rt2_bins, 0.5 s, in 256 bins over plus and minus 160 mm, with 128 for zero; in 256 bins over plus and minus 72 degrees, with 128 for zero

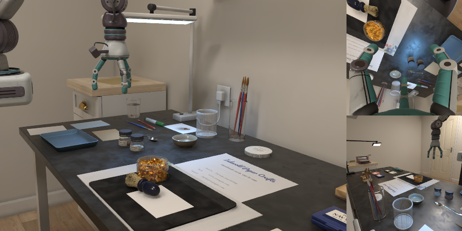R 338 -186 245, -1 0 -100, 4 100 0, 103, tips 0 -60 124, 50 29 125, -50 29 125. Camera -82 -1136 397, 53 82 -22, 84 -54 1

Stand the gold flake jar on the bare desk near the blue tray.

0 150 65 65 128 128 126 27 128 121 126 139 134 125 117 134 125
